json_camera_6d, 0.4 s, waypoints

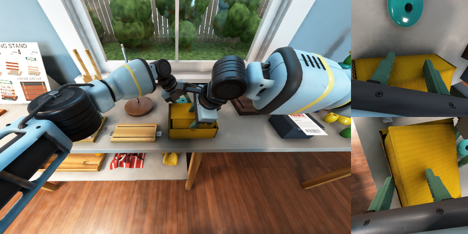R 64 3 437, -24 41 88, -1 -91 42, 55. L 46 -59 579, 52 59 62, 85 -37 -36, 51. Base. Head 0 46. Camera 421, 0 -70 -72
{"right": {"position": [0.064, 0.003, 0.437], "rotation": [-0.971, -0.093, -0.221, -0.009, -0.908, 0.420], "gripper": 0.055}, "left": {"position": [0.046, -0.059, 0.579], "rotation": [-0.017, -0.716, 0.698, 0.853, -0.374, -0.363], "gripper": 0.051}, "base": [0.000, 0.000, 0.000], "head": [0.001, 0.799]}

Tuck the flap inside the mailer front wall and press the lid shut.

{"right": {"position": [0.063, 0.006, 0.435], "rotation": [-0.970, -0.155, -0.187, -0.015, -0.731, 0.682], "gripper": 0.055}, "left": {"position": [0.046, -0.059, 0.579], "rotation": [-0.018, -0.715, 0.699, 0.853, -0.375, -0.361], "gripper": 0.051}, "base": [0.000, 0.000, 0.000], "head": [0.000, 0.799]}
